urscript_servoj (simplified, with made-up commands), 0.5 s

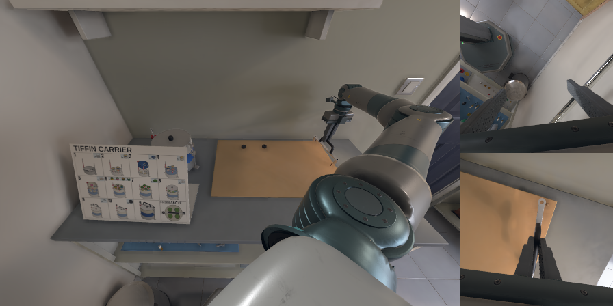R joints 90 102 -96 56 -86 85 -8, 228 -930 950, 0 0 -100, -61 -80 0, 11. L joints 61 127 -39 129 121 -99 12, 198 552 1194, 0 0 -100, 0 100 0, 128. Torso joints 727. Base. Head -45 41. Camera 111 -61 1460, 53 -53 -66, -70 -71 0
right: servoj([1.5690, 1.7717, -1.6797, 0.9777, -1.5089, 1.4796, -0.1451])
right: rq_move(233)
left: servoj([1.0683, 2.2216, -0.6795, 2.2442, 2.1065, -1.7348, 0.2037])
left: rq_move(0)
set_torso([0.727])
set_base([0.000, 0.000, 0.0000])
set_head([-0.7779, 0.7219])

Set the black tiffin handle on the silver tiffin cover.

right: servoj([1.5954, 1.8263, -1.5162, 1.3412, -1.5965, 1.6425, -0.0282])
right: rq_move(240)
set_base([0.000, 0.000, 0.0002])
